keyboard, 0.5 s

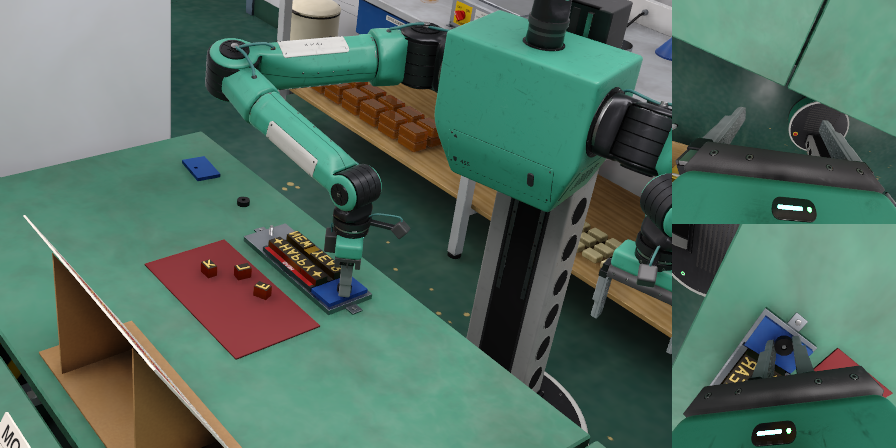R 111 1018 1454, 1 100 -1, -7 -1 -100, 25. L 522 822 1125, 0 100 0, -78 0 62, 110. Base. Camera 1055, 5 52 85, 100 -9 0

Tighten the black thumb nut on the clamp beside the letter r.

R> i1 e64 x25
